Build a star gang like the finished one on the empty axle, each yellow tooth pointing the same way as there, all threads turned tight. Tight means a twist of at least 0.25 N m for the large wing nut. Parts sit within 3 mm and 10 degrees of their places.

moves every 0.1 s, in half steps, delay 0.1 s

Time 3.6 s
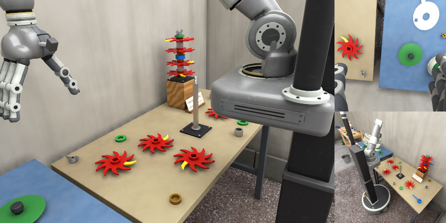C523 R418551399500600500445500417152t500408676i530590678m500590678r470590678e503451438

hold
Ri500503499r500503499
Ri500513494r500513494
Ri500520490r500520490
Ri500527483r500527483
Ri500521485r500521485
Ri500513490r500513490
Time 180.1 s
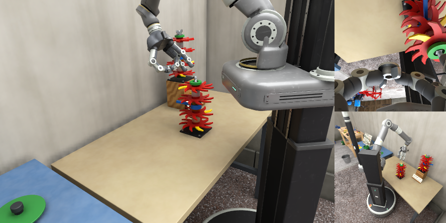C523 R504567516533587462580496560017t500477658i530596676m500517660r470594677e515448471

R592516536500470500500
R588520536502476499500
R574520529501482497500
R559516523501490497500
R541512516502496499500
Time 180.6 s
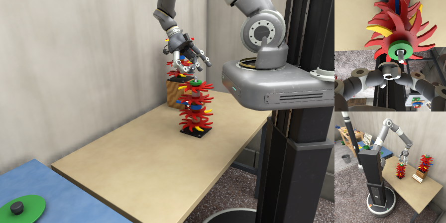C523 R526572524540586469566496575017t500477658i530596676m500517660r470594677e519447475

R525508510
R511504504
hold
R500500500
hold
hold
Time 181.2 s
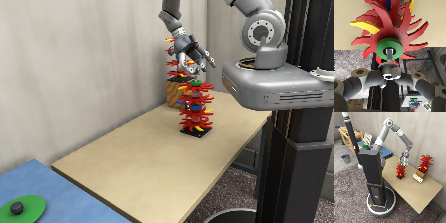C523 R530574526540587470566496575017t500477658i530596676m500517660r470594677e519447476

R499502503498500501500
R496504506499500503500
R496506506499500503500
R499508503
R500510500
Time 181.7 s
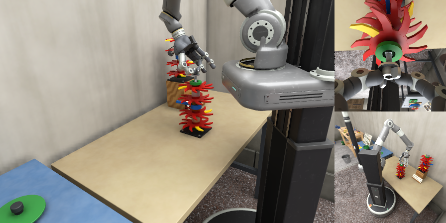C523 R529575527539587469566497575017t500477658i530596676m500517660r470594677e518448478

R500510500
R500510500
R500510500
R500510500
R500510500
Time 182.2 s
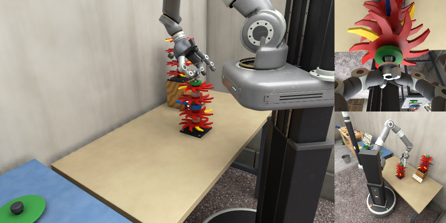C523 R529578527539587469566497575017t500477658i530596676m500517660r470594677e517450479

R500510500
R500510500
R500510500
R500508500
R500504500
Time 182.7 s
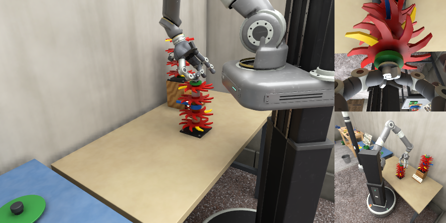C523 R529581527539587469566497575016t500477658i530596676m500517659r470594677e516451480

hold
hold
R502500499502500504500t500506497i500499501m500491496
R502498499505500506500t500502499i500499500m500497499
R502498499507500510500t500499500i500500499m500501500
R502498499510500513500t500498500i500501500m500502500
